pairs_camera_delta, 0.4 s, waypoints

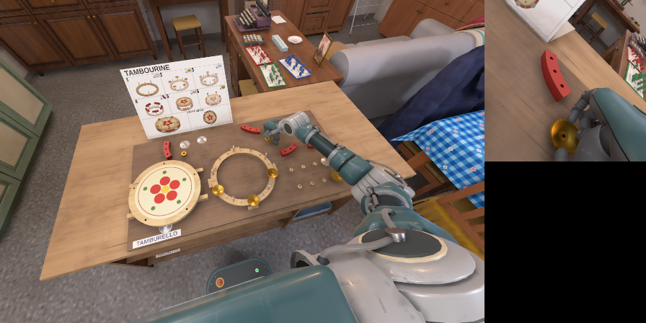R 130 -107 851, -1 52 86, -43 -77 46, 22, tips 16 21 106, 17 73 107, 6 44 68, -9 40 61, -21 39 55. Base. Camera 680, 0 -54 -84

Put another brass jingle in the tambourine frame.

position x=-31 y=-12 z=-70 rotation rx=-0.7 ry=+0.1 rz=-0.3 grip=-15 thumb thumb_x=+0 thumb_y=+3 thumb_z=-1 index index_x=+1 index_y=-4 index_z=-2 middle middle_x=+0 middle_y=+0 middle_z=-1 ring ring_x=+0 ring_y=+0 ring_z=-1 little little_x=+0 little_y=+0 little_z=-1 | base forward=+0 left=+0 turn_left=+0.0
